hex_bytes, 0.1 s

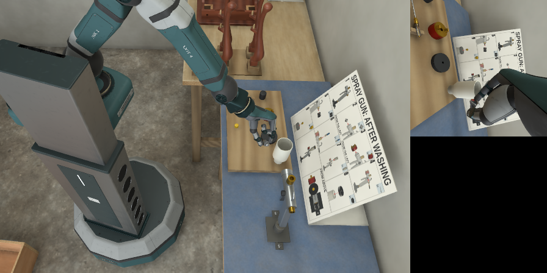R 208 880 568, 18 85 -49, 94 0 35, 7, tips 15 33 124, 16 65 125, 6 45 63. Base. Camera 1831, 2 83 55, 100 -2 0

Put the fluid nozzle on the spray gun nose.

6CC8547FD8ED94C8F7FFF800800800800800800800800800800800800
